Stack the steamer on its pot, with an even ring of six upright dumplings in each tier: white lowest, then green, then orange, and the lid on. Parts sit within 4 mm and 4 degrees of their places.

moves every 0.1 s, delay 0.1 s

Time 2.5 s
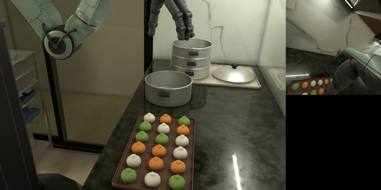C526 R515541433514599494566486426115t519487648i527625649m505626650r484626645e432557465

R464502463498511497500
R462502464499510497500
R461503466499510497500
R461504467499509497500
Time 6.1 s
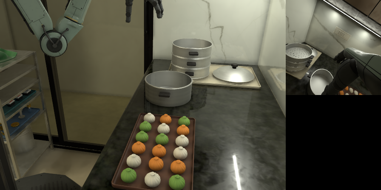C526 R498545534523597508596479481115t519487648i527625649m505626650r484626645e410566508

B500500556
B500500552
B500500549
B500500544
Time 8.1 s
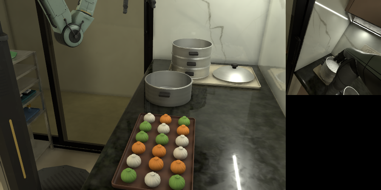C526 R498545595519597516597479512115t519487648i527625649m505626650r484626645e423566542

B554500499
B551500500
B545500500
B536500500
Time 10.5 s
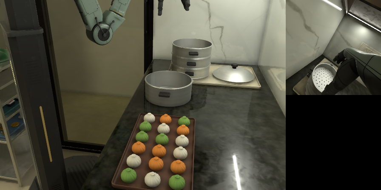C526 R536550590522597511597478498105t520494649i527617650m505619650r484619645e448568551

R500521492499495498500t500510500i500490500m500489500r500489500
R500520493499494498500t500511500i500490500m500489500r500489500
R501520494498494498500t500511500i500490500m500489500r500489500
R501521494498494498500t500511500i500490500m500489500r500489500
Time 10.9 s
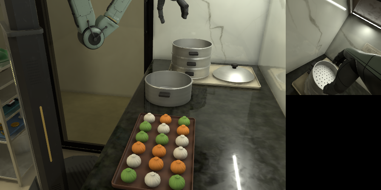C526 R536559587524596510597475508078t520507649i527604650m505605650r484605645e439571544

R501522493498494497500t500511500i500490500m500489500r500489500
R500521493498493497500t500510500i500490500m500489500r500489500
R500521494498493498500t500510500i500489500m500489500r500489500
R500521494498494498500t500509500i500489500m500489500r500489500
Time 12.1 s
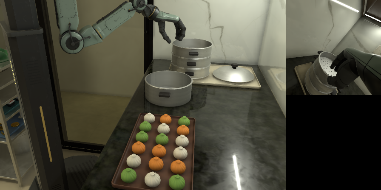C526 R537581581529595509591469529025t520534648i527577650m505579650r484580645e422572534

R500501500t500498501i500501500
R500510500t499496502
R500519500
R500524500t500501500
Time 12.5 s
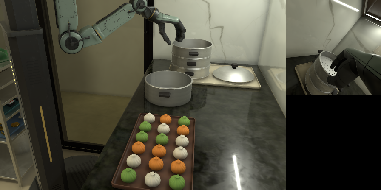C526 R537585581529595509591469529027t519533649i527578650m505579650r484579645e420572534

R500525500
R500520500
R500513500
R500506500
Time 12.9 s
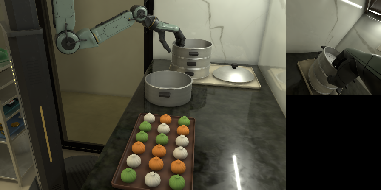C526 R537594581529595509591469529026t520534649i527578650m505579650r484579645e417572533

hold
R499500500
hold
R500500500t500502500i500498500m500499500r500498500
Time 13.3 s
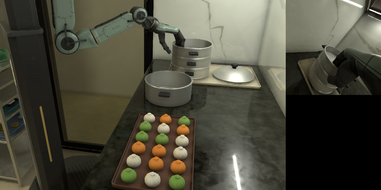C526 R537595581529595509591469529026t520534649i527578650m505579650r484579645e417572533

Rt500506500i500495500m500495500r500495500
Ri500495500r500495500
Rt500505500i500495500m500495500r500495500
Rt500505500i500495500m500495500r500495500
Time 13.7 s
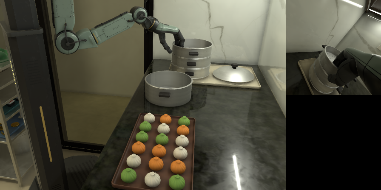C526 R537595581529595509591469529015t520539649i527573650m505574650r484574645e417572533

Rt500505500i500495500m500495500r500495500
Rt500505500i500494500m500495500r500495500
Rt500505500i500494500m500495500r500495500
Rt499500500i500494500m500495500r500495500
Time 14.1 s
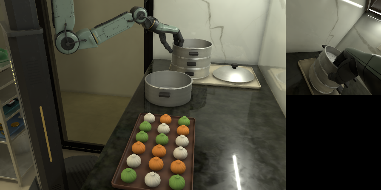C526 R537594581529595509591469529005t520544649i527567651m505568650r484568646e417572533

Ri500499499m500495500r500495500
Rt500504499i500497499m500500499r500499499
Rt501516495i500492497m500499498r500498499
Rt502525491i499486495m500497497r500497498
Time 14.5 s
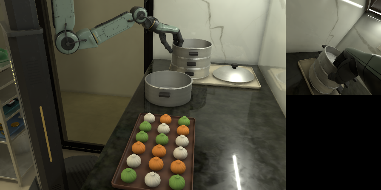C526 R537595581529595509591470529002t520545649i527566651m505564648r484567646e417572533

Rt503531487i499482492m500494497
R500499500t503529488r501495498
R500494500
R500487500i499482493
R500478500
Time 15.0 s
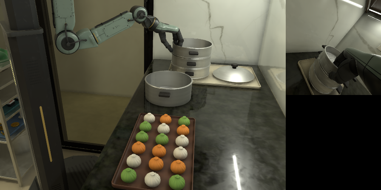C526 R537592581529595509591470529000t520546649i528566650m505563648r484567646e418572533

R502472498
R508476484
R514485468500501500500
R510493456500502500500
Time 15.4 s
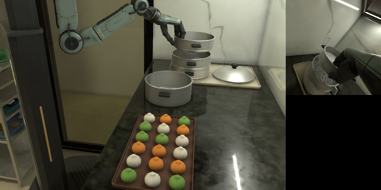C526 R540583574528595509591470528000t520546649i528565651m505563648r484567646e422572535

R502499451500502500500
R491502450500503500500
R483503451
R477504454499503499500
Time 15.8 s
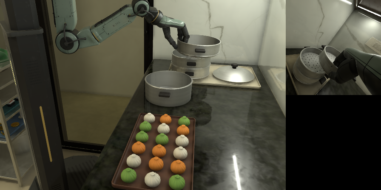C526 R538583552528596509592471525000t520546649i528565651m505563648r484567646e416572535

R473504457499503499500
R469505459499503500500
R467505461499503500500
R466505466499503500500
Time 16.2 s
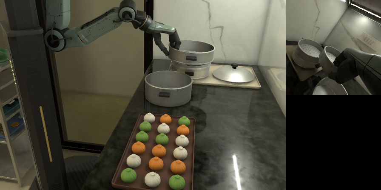C526 R525585533529596507593470522000t520546649i528565651m505563648r484567646e404570541

R466505469
R467506472499502501500
R468506474
R471507478500502501500
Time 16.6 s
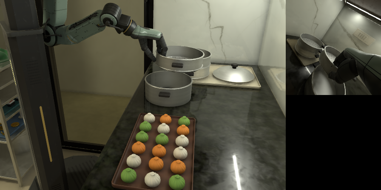C526 R510588520528596506594471519000t520546649i528565651m505563648r484567646e399568552

R474508482
R481507488
R491504495
hold
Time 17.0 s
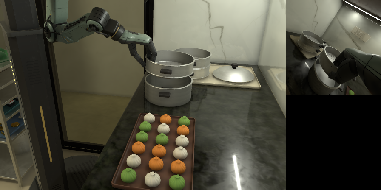C526 R502590514528596506594471518000t520546649i528566651m505563648r484567646e400567559

hold
hold
R500506500500501501500
R501513499500501502500
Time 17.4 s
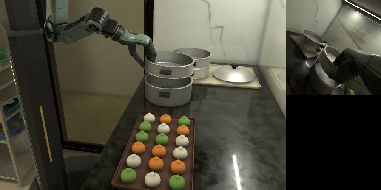C526 R502592514526596506595473517000t520546649i528565651m505563648r484567646e400567559

R501513499
R500508500500500500500
R499506500
R500505500
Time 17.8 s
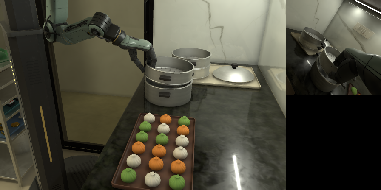C526 R502597514524597506595475517000t520546649i528565651m505563648r484567646e399567559

R501504500
R502504500500500498500
R501507500500500496500t502528489i498481492r501494497
R498509500500501495500
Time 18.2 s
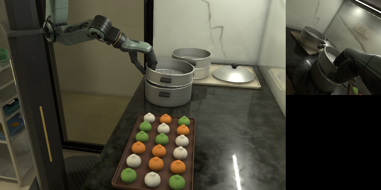C526 R503599514527596506595473517000t520546649i529565651m505563648r484567646e399566559

R497509501500501496500
R498507501500500497500
R499504500
hold
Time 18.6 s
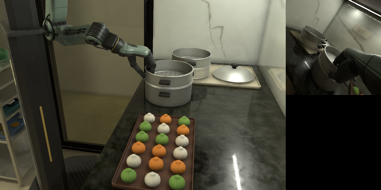C526 R502602514531595506594469517000t521546649i529565651m505563648r485566645e398565562

hold
R500499500
hold
R500500500500500499500
hold
R500499500
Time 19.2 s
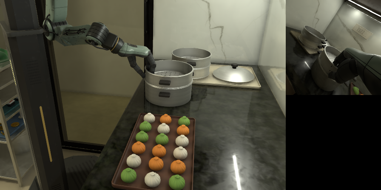C526 R502602514531595506594469517000t521546649i529565651m505563648r485566645e398565562

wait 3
Rt501526489r500495498
R500500500500500500500t500513496i498491497m500498500r500498499
Rt500499500i500501500m500501500r501500500
Rr500501500
hold
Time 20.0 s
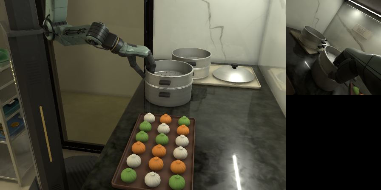C526 R502602514530595506594469517003t521543649i529567651m505564648r485568646e398565562

Rt500500499i500501500m500501500r500501500
Rt500499500m500502500r500502500
Rt500495499i500506499m500506500r500506500
Rt499491500i499509499m500510501r500508500
Rt499490499i499511499m500513501r500510500
Rt499493500m500510501r499507500
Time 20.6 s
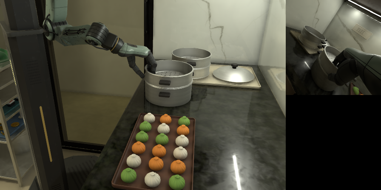C526 R502602514531595506594469517017t520537649i529574650m505572648r485575646e398565562

Ri499504500
Rm500502501
R500493500
R500482500
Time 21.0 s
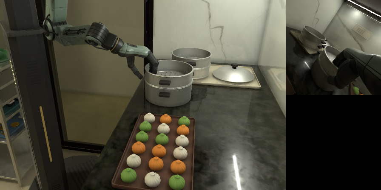C526 R502602514531595506594469517028t520532648i528580650m505580650r484580646e398565562

R500471500
R500464500
R500471500
R500487500
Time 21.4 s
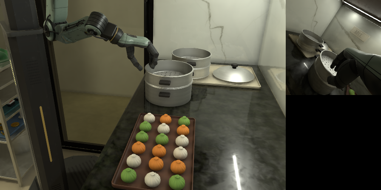C526 R502589514531595505594469517029t520532648i527580650m505580650r484580646e399566560

hold
hold
hold
Rt500495501i499508502m501495496r500499499
Rt499480503i497523503m501480481r501484489
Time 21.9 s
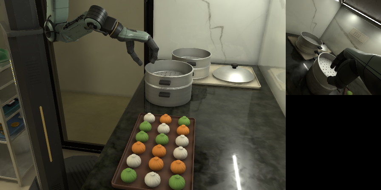C526 R502587514531595506594469517030t520531649i527581650m505579649r484580645e400566560

Rt500470502i494533501m502475462r502470468
Rt500462498i493531498m502480451r503470445
Rt501472496i495523495m502492464r502486449
Rm501497483r501499469
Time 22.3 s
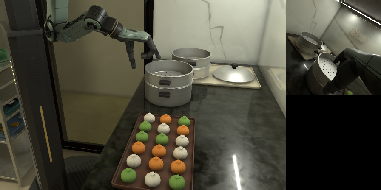C526 R502587514531595506594469517074t519493649i520620650m508552598r486546592e400566560

Rm500499493r500501489
Rm500501495r500500496
R500500497t500506501i499500500m500501496
R499499487500503501500t500510501i500496500
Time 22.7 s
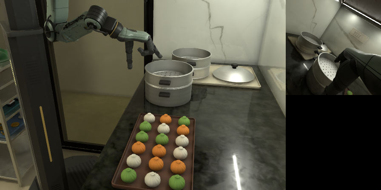C526 R502587513531595506594469517079t520488648i520619650m508552590r487548580e400566560

R499499476499506502500t500512501i500493500
R498502465499509503500t499511500i500491499
R497506457499512504500t499511500i500491499
R497508453499514504500t500511500i500490500
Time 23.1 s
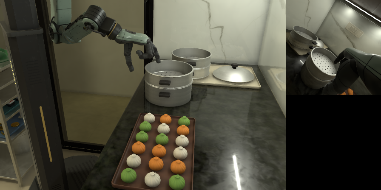C526 R501588499527596501596473504058t519503649i519609650m508552590r487548580e407569557

R497509453499516505500t500511500i500490500
R497509454499517506500t500511500i500489500
R498509455498517506500t500510500i500489500
R498509456498517506500t500509500i500495500
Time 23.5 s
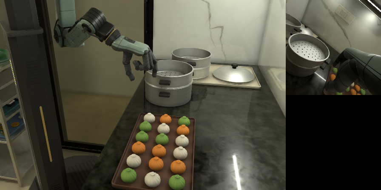C526 R499593478519598495596481480038t519516649i520596650m508552590r487548580e414571550

R498509457498517506500t500502500i500495500
R498509458498518506500t500502500i500496500
R498509459498518505500t500499500i500499500
R498510459498517505500t501510499i501491499m500500498r500500498
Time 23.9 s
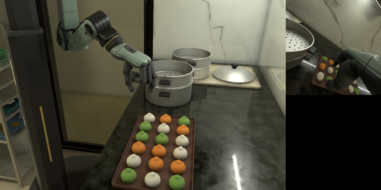C526 R498597459508599490589488456032t519520649i520591650m508552590r487548580e420572541

R499510459498517506500t500501500i500499500m500501500r500501500
R499510458497518506500t500503500i500497500r500500501
R499510457497518506500t499497500i499503500m500500501r500500501
R498511456498517506500t500499500
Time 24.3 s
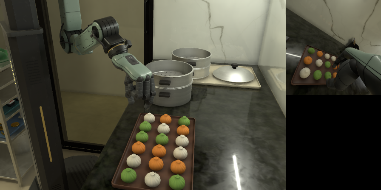C526 R496602440497599488575494434028t520524649i520588650m508553590r487548580e426572531

R498512455498517505500
R498513454498517505500
R498513454498516505500
R499513454498514505500
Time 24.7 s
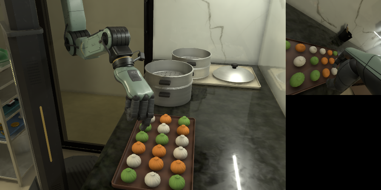C526 R495608419486598489556499417029t520523649i519589649m508552590r487548580e435570518

R498514456498513505500
R498515462498511504500
R499513471498508502500
R500507485
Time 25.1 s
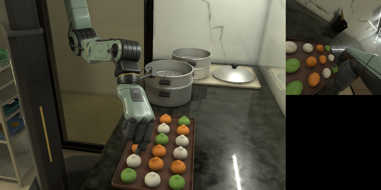C526 R494614403479597491541501409029t520523649i519589649m508552590r487548580e443566505

hold
hold
hold
R501512500
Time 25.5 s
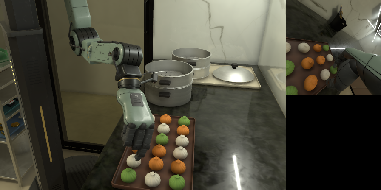C526 R494615402479597490541500409029t520523649i519589649m508552590r487548580e443566505

R501523500
R500523501500500501500
R500516501
R500508500
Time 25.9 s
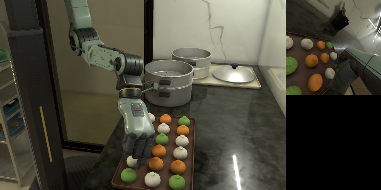C526 R494624402478597491541501409029t520523649i519589649m508552590r487548580e443566505

R500502500
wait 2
Rt500503500i500498500
Rt500507500i500494500
Rt500510500i501491500
Rt500511500i501490500
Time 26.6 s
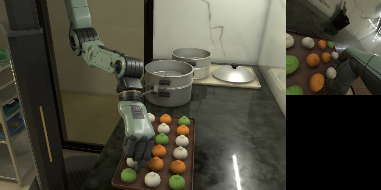C526 R494624402478597490541500409023t520527649i520586650m508552590r487548580e443566505

Rt500499500i500501500
Rt500503499i500497499m500500498r500500498
Rt500504499i500496499m500499496r500500496
Rt501507499i501493499
R500496500m500500496r500500496
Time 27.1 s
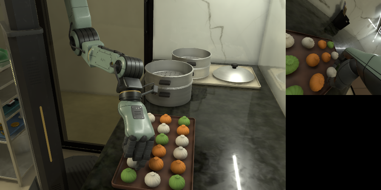C526 R494624402478597490541500409020t519529649i520584650m508552587r487548577e443566505

R500490500m500500496r500500497
R501481503m500500496r500500497
R502472510m500500496r500501497
R504470522500499500500t500506499i500494499m500500497r500501497
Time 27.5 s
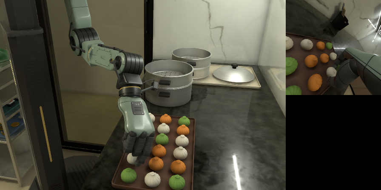C526 R494618403478597490541500409019t520530649i520583650m508552582r487549573e443566506

R506473536500498500500
R508477545500498500500m500501498r500501498
R508480548501498500500
R509482549501497501500
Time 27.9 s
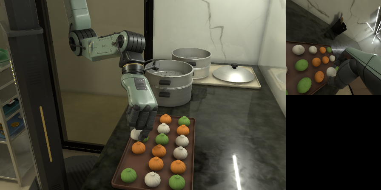C526 R497606419479597488543499410018t520530649i520583650m508552579r487550570e438570517

R509483549501497501500
R509483549501497500500
R509483550501497500500
R509484550501497501500
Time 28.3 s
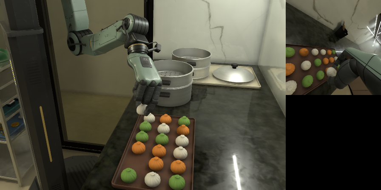C526 R501598441480597487548498412018t520531649i520582650m508553578r487550570e433571527

R509485550502497501500
R509486550502497500500
R509486550501497500500
R509487551501496500500
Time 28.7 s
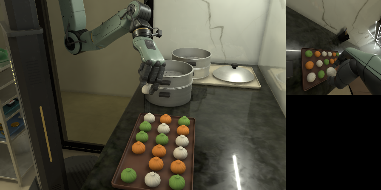C526 R505591463480597486552499415018t520531649i520582650m508553578r487550570e429572533

R509488551502496501500
R510489551502497501500
R510491551501497500500
R510494552501497500500
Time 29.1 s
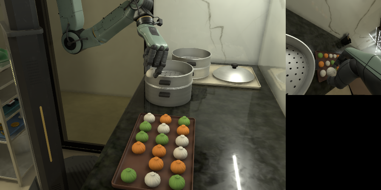C526 R509586485481597485556499417017t520531649i520582650m508553578r487550570e427572535

R509497552
R508505545502498501500
R507514533
R504515520501499500500
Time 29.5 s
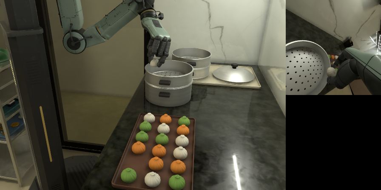C526 R513586506481597485559499419017t520531649i520582650m508553578r487550570e427572535

R501508508501499500500
hold
hold
hold
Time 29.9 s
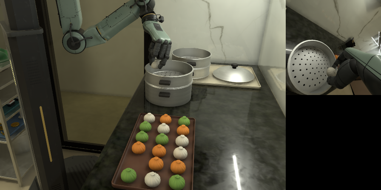C526 R513589510481597485560500420017t520531649i520582650m508553578r487550570e426572535

R500511500
R500522500
R499527500
R499526500
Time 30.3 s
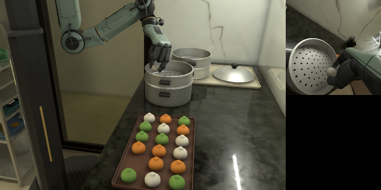C526 R513596510481597486560500420017t520531649i520582650m508553578r487550570e423572535

R500521500
R500514501
R499507501
hold
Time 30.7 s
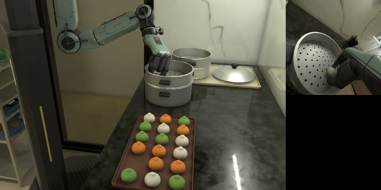C526 R513604510481597485560500420017t520531649i520582650m508553578r487550570e420572535

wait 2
Rt500501500i500499500
Rt500499500i500501500
hold
Rt500499500i500501500
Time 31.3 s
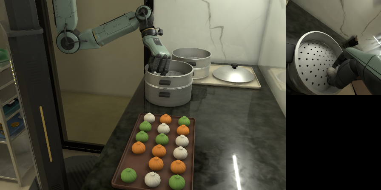C526 R513604510481597486560500420020t520529649i520584650m508553578r487550570e420572535

Rt500499500i500501500
Rt500497500i500503500
Rt500492500i500506500m500500503r500499503
Rt500494500m500500507r500499506
Ri500503500m500500507r500499507
R500498500m500500507r500499506
